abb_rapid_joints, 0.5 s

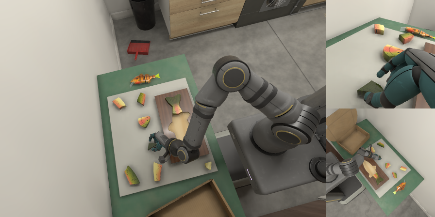R joints 50 60 49 120 47 -68 6, 520 -109 42, 61 4 -79, 9 -100 1, 20, tips 13 17 104, 13 62 105, 5 36 61. Torso joints 574. Base. Camera 455 74 838, -3 -39 -92, -97 24 -7
MoveAbsJ [49.8,59.8,49.0,120.2,46.9,-67.7,5.7], vmax, fine, tool0;
g_MoveTo 19.8;
Set_thumb [12.9,16.5,103.9];
Set_index [12.9,61.5,104.9];
Set_middle [5.4,36.3,61.4];
Set_torso [574.0];
Set_base [0.0,0.0,0.0];

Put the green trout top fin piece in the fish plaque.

MoveAbsJ [48.0,62.5,47.2,118.0,45.5,-68.2,6.8], vmax, fine, tool0;
g_MoveTo 23.2;
Set_thumb [13.0,14.2,104.8];
Set_index [12.9,63.7,105.8];
Set_middle [5.4,36.5,61.7];
Set_base [0.2,0.1,0.0];
